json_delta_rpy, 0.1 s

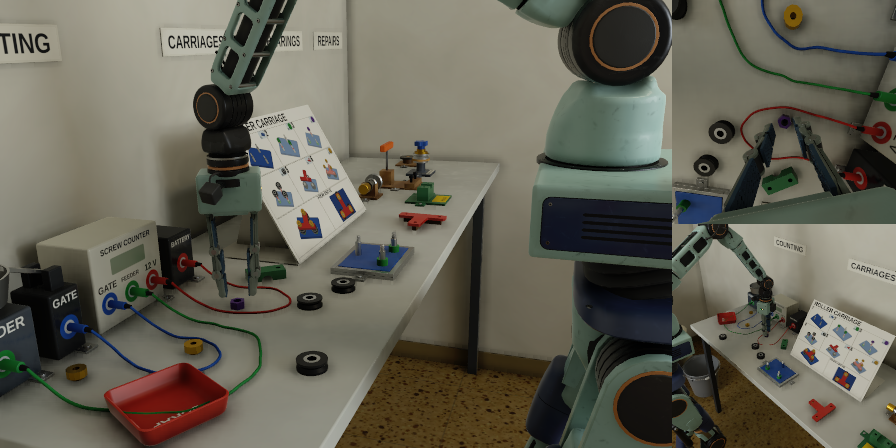R 552 8 844, 0 -1 -100, 90 44 0, 34. Base. Camera 68 826 1206, 34 -90 -28, -94 -35 -3

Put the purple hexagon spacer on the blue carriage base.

{"arm": {"position": {"x": -0.3, "y": 0.2, "z": -0.2}}}
